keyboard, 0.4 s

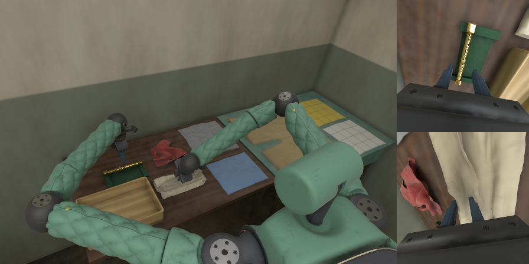R -23 1048 970, -24 86 44, 42 50 -76, 28. L -308 967 1002, 0 100 0, 48 0 -88, 44. Camera 1073, 5 62 79, 100 -7 0

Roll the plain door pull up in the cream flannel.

R> x3
